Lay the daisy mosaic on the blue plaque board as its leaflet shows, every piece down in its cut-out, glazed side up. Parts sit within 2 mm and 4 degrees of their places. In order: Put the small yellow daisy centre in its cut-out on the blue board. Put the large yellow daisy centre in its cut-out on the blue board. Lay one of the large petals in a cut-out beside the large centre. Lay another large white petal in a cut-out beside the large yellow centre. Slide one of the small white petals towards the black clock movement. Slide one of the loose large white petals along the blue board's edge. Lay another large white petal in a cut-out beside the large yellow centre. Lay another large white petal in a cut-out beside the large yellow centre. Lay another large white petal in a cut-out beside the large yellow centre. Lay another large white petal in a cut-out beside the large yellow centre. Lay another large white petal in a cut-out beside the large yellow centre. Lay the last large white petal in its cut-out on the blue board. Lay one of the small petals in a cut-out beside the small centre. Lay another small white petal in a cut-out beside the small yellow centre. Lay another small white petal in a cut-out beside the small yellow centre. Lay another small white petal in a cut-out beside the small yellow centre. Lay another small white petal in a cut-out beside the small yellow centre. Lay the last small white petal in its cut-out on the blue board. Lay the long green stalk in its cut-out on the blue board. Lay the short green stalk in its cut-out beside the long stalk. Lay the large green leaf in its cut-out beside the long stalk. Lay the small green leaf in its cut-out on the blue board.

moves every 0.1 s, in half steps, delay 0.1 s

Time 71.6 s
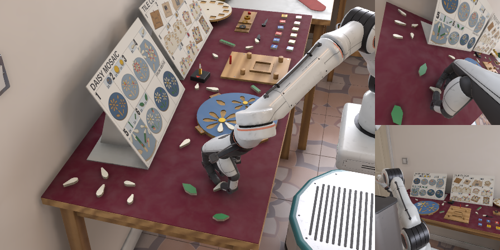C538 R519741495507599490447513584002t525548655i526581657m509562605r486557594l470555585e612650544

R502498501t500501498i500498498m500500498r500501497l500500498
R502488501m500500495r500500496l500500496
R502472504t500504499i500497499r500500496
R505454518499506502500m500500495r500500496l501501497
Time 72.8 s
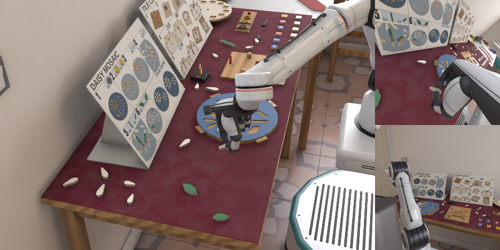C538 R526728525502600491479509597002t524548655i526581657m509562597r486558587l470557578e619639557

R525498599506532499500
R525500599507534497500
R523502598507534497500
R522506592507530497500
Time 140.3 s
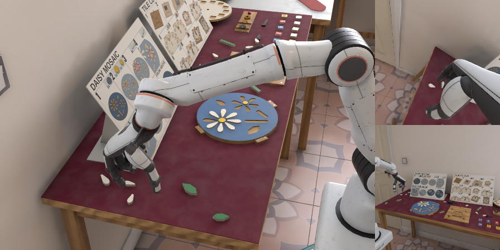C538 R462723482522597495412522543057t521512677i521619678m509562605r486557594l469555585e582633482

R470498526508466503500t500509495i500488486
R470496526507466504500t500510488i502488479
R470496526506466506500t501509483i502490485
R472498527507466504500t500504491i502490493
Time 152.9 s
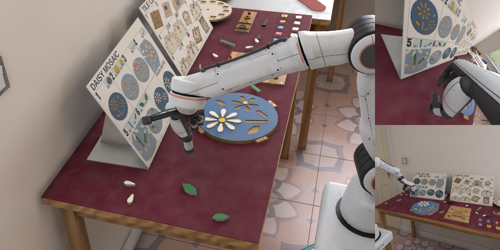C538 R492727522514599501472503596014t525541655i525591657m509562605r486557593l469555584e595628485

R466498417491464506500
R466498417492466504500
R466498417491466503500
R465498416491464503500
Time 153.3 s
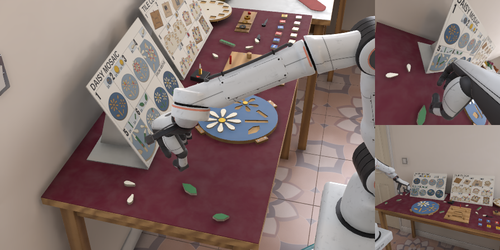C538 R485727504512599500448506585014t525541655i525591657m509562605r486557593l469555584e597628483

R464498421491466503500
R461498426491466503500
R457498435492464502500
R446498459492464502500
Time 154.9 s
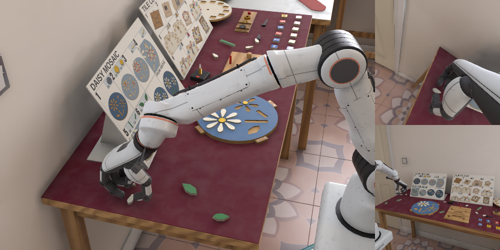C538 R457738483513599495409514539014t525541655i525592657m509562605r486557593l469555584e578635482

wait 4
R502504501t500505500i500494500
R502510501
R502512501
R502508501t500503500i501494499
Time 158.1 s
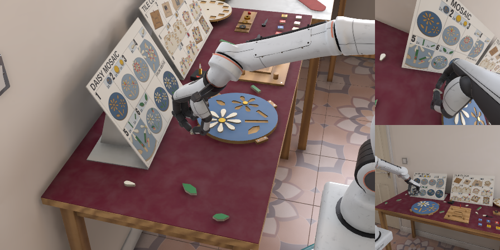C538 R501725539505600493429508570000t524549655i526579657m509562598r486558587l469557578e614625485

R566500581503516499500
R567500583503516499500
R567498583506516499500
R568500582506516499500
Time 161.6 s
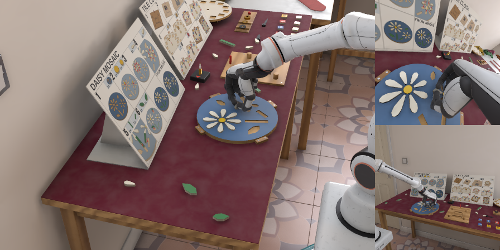C538 R536737584494600493453503588000t524549655i526579657m509562598r486558587l469557578e615625488

R503500499502500494500
R501502498503500492500
R499502497504500493500
R499502497503500495500
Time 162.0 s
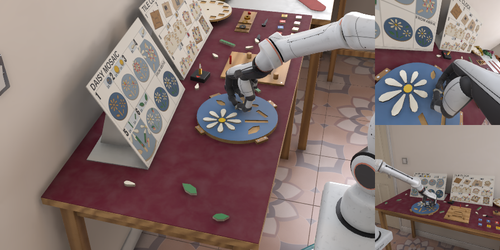C538 R536738584498600495453503588000t524549655i526579657m509562598r486558587l469557578e614625488

R500500500502500497500
hold
hold
hold
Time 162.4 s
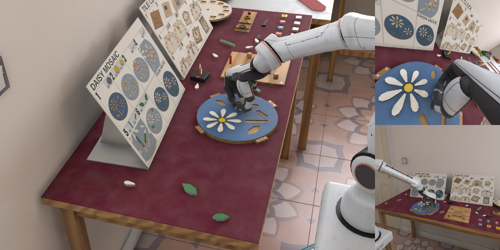C538 R536738584500600496453503588000t524549655i526579657m509562598r486558586l469557578e614625488

R500500500500498500500t500502499i500498499
Rt501500500i500499500
R500498500t500499500i500501500
R501496498500502500500t500498500i500502500
R501486498t500497500i500503500
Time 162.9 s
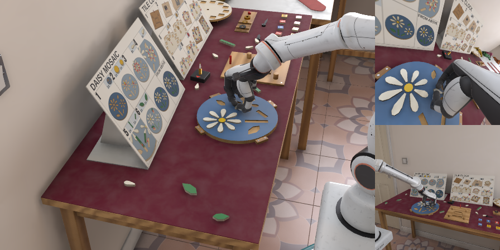C538 R536738584500600496453503588000t524549655i526579657m509562598r486558586l469557578e614626488

R501476498t500495500i499508500m500500502r500500502l500499502
R500470500t500490500i498512499m500500503r500500503l500499503
R497468498500498500500i498512499m500499505r500499504l501498504
R486460481499490497500t500496499m500499505r500500503l501499503
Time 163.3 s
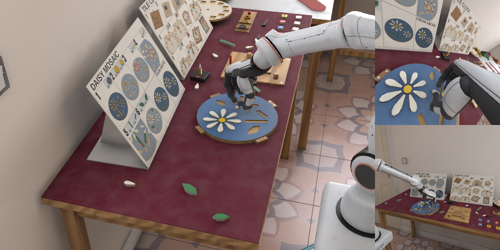C538 R536734584499600497453503588010t524543655i525587657m509562599r486557588l469556580e616625487

R474456463499480497500m500500503r500500503l501500503
R461468450499472497500m500501503r500500503
R454484440501466496500i500499500
R451496433501464496500i500499500
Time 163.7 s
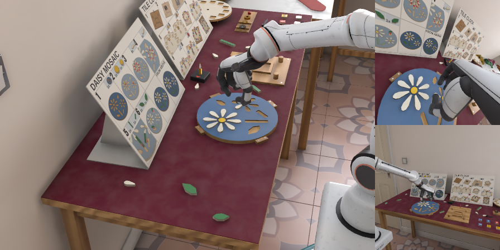C538 R531726577502600497442503581017t524539654i524594656m509561604r486557592l470556584e618625483

R449498432499464497500
R451500433499464497500
R451500433499464497500
R451500433499464497500
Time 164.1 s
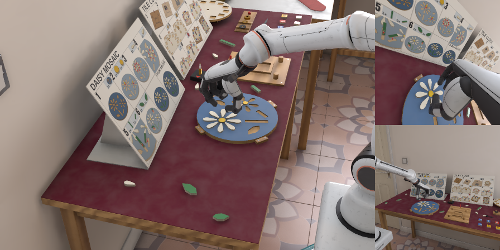C538 R521725563506600500423505563017t524539654i524594657m509562605r486557593l470556584e619625483

R449500432501462498500
R449500432500462500500
R451500433500464500500
R452500432501464498500
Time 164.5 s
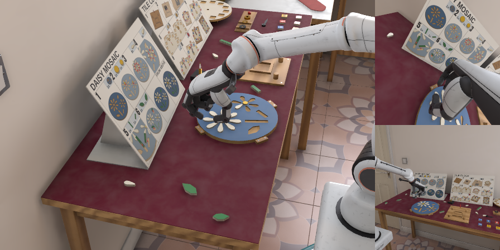C538 R510725549509600504408506540017t524539654i524594657m509562605r486557593l470556584e618625484

R452500432501464498500
R451500433500464500500
R452500432500464500500
R454500433501464498500
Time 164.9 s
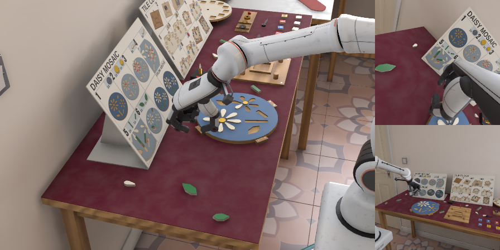C538 R500725535509599509401508514017t524539654i524594657m509562605r486557594l470556584e615625485

R454500433501464498500
R451502433502464501500
R453500434502464501500
R453500434502464501500
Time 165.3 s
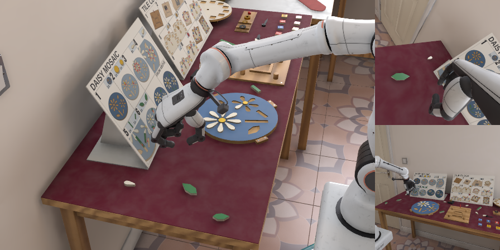C538 R489726520508599514401510487017t524539654i524594657m509562605r486557594l470556584e608626487

R454500433502464501500
R454500433502464501500
R454500435502464501500
R451500443502464501500
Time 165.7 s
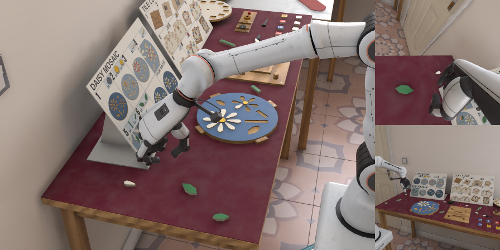C538 R479725506504598519408511461017t524539654i524594657m509562605r486557594l470556584e600627488

R447500453502464501500
R442500475501464503500
R436504495501464503500
R436514513501468503500
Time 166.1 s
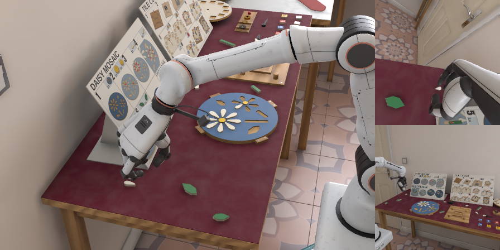C538 R467725496498598522422513438017t524539654i524594657m509562605r486557594l470556584e589630489

R440530518501472503500
R458542515501480503500
R480548508501490503500
R495538504501496503500
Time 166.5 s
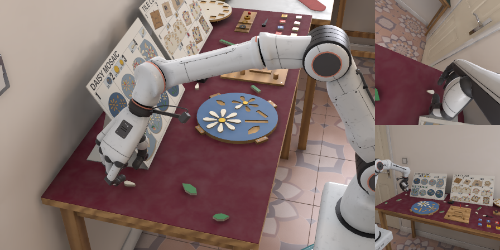C538 R454733499493597522438513423017t524539654i524594657m509562605r486557594l470556584e572638493

R501526503
hold
R502504501
hold
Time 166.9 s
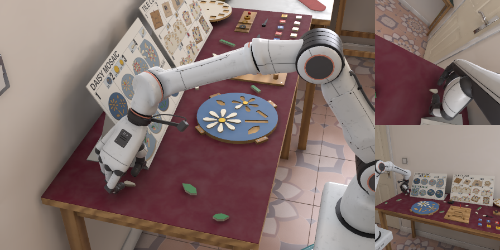C538 R453738499492597523438513422017t524539654i524594657m509562605r486557594l470556584e571639494

hold
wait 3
R503496502
hold
hold
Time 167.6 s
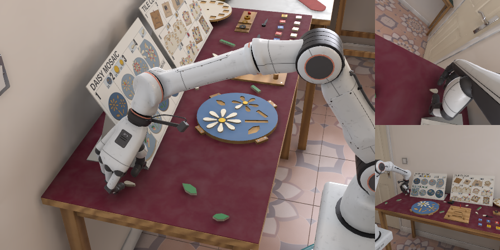C538 R453738499492597522438513422017t524539654i524594657m509562605r486557594l470556584e572639494

R503498499
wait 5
R502506501t500505500i501495500
R502512501
R502512501i501495500
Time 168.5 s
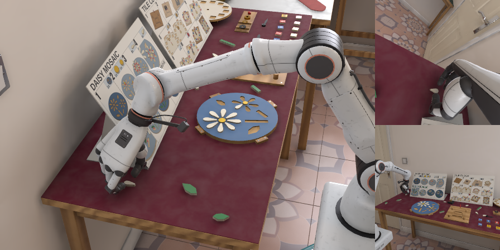C538 R453739499492597522438513422014t524541654i525592657m509562605r486557594l470556584e572639494

R502506501i500495500
R503502499t500501500i500495500
Rt500502500i500495500
Rt500503500i501495500
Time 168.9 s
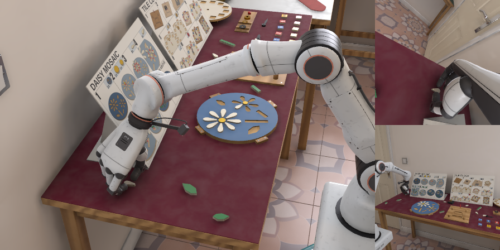C538 R453740499492597522438513422008t524545654i525586657m509562605r486557594l470556584e571639494

R502498501t500504500i501495500
Rt500504500i501495500
Rt500504500i500495500
Rt500504500i500495500
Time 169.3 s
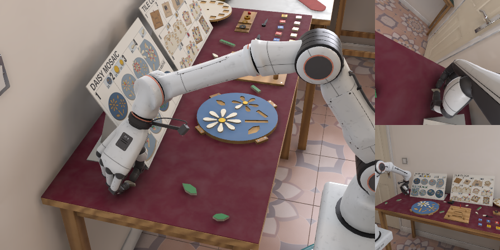C538 R453740499492597523438513422001t524549654i526580657m509562605r486557594l470556584e571639494

Rt500499500i500499499
Rt500501499i500497498m500500498r500501498l500500499
Rm500500496r500501496l500500496
R502496501t500504499i500497499m500500495r500500496
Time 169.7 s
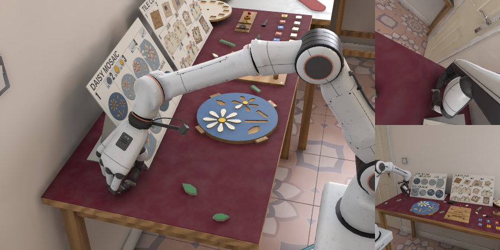C538 R453740499492597522438513422001t524548655i526579657m509562604r486557593l470556584e571639494

R502484501m500500495r500500496l501501496
R503468499m500500496r500501497l501501497
R508446498500504500500r500501497
R521430495500508500500
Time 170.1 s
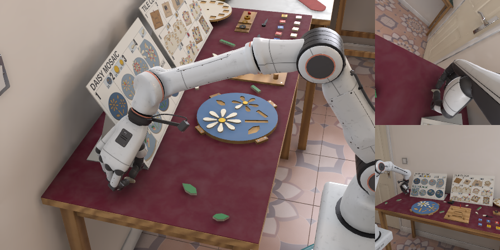C538 R454734499492597523437513423000t524549655i526579657m509562598r486558587l470557579e573638493

R545436487499518502500
R570458482499528502500
R579480493499534502500
R577492511499536502500
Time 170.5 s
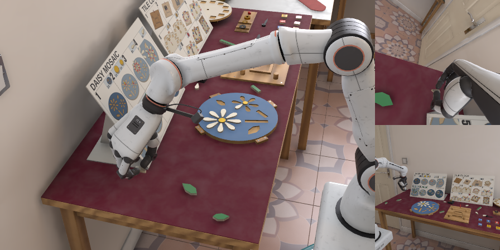C538 R464725496494597523426511434000t524549655i526579657m509562598r486558586l470557578e585632490

R571498538498536499500
R564498560498536499500
R559498571500536500500
R559500573500538500500
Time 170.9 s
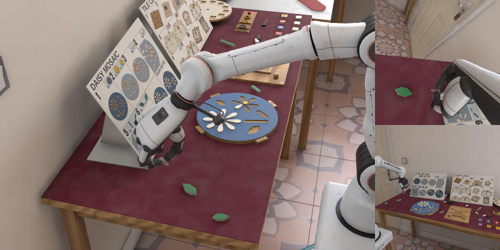C538 R479725506499598522411509456000t524549655i526579657m509562598r486558586l470557578e601627488

R559498573502538501500
R560498576502536501500
R558498575502536501500
R558500575503536499500
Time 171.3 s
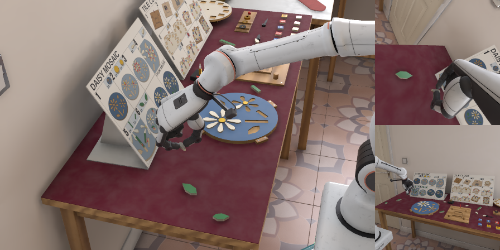C538 R492725521503598521402507483000t524549655i526579657m509562598r486558586l470557578e612626486

R558498575503536499500
R558498575503536499500
R558498578503536499500
R558500575503536499500
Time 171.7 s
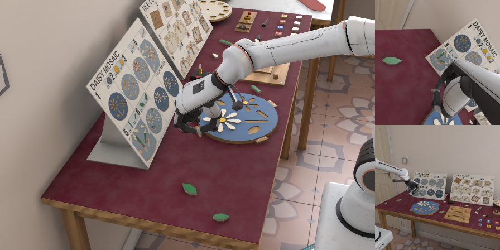C538 R504725537507598519401506510000t524549655i526579657m509562598r486558586l470557578e619625483

R560500576503538499500
R558498578503538499500
R557498577503536499500
R558500575504536498500
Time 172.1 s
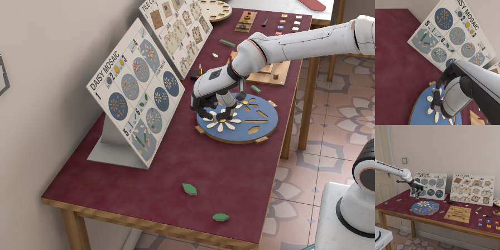C538 R517725553511598516407504537000t524549655i526579657m509562598r486558586l470557578e623626480

R560500576506536499500
R560498576506538499500
R560498576504538498500
R558498578504536498500
